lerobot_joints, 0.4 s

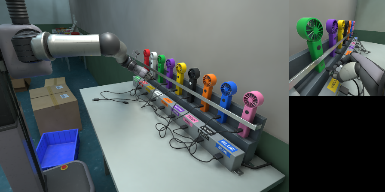R joints 94 26 64 91 41 91 0, 617 -126 924, 73 2 -69, 2 -100 0, 2, tips 14 29 104, 13 50 105, 6 37 55, -8 36 49. Torso joints 774. Base. Camera 107 -941 1269, 45 78 -43, 87 -49 1
{"j1.pos": 94.1, "j2.pos": 26.2, "j3.pos": 64.4, "j4.pos": 91.2, "j5.pos": 41.0, "j6.pos": 91.0, "j7.pos": 0.4, "grip.pos": 3, "thumb_x.pos": 13.8, "thumb_y.pos": 28.6, "thumb_z.pos": 104.1, "index_x.pos": 13.1, "index_y.pos": 50.0, "index_z.pos": 105.2, "middle_x.pos": 5.7, "middle_y.pos": 36.9, "middle_z.pos": 55.1, "ring_x.pos": -8.2, "ring_y.pos": 35.5, "ring_z.pos": 48.5, "t1.pos": 774.1, "forward.pos": 0.0, "left.pos": 0.0, "turn_left.pos": 0.0}

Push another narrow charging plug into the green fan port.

{"j1.pos": 93.0, "j2.pos": 22.9, "j3.pos": 65.4, "j4.pos": 85.2, "j5.pos": 43.2, "j6.pos": 92.5, "j7.pos": 0.5, "grip.pos": 0, "thumb_x.pos": 13.9, "thumb_y.pos": 33.0, "thumb_z.pos": 103.1, "index_x.pos": 14.2, "index_y.pos": 45.5, "index_z.pos": 104.1, "middle_x.pos": 5.7, "middle_y.pos": 36.9, "middle_z.pos": 57.2, "ring_x.pos": -8.2, "ring_y.pos": 35.2, "ring_z.pos": 49.8, "t1.pos": 774.2, "forward.pos": 0.0, "left.pos": -0.2, "turn_left.pos": 0.0}
